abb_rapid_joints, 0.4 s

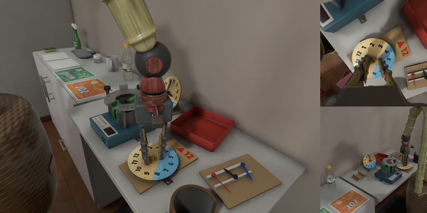R joints 11 14 41 100 -1 25 -96, 498 -97 51, 1 0 -100, 100 -8 1, 30. Torso joints 262. Camera 389 -516 452, 25 84 -49, 96 -27 2
MoveAbsJ [11.1,13.6,41.1,100.1,-0.7,24.6,-95.7], vmax, fine, tool0;
g_MoveTo 30.3;
Set_torso [261.5];

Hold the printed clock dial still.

MoveAbsJ [11.1,13.7,40.9,100.1,-0.9,24.8,-145.9], vmax, fine, tool0;
